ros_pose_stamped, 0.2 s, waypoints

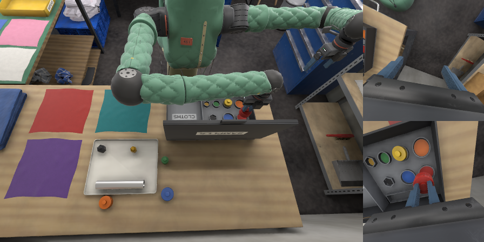R 585 200 114, 0 0 -100, 11 99 0, 20. L 458 529 233, 0 0 -100, -9 100 0, 100. Base. Camera 938 -198 825, -41 9 -91, 13 99 4
right_pose: {position: {x: 0.5853, y: 0.1998, z: 0.1143}, orientation: {x: -0.054, y: -0.999, z: 0.002, w: 0.002}}
right_gripper: {position: 0.0201}
left_pose: {position: {x: 0.4584, y: 0.5293, z: 0.2329}, orientation: {x: -0.046, y: 0.999, z: -0.001, w: 0.000}}
left_gripper: {position: 0.0999}
base: {forward: 0.0000, left: 0.0000, turn_left: 0.000}

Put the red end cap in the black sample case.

right_pose: {position: {x: 0.5871, y: 0.2109, z: 0.0822}, orientation: {x: -0.054, y: -0.999, z: -0.001, w: 0.000}}
right_gripper: {position: 0.0125}
left_pose: {position: {x: 0.4589, y: 0.5289, z: 0.2332}, orientation: {x: -0.046, y: 0.999, z: -0.001, w: 0.000}}
base: {forward: 0.0001, left: 0.0001, turn_left: 0.000}
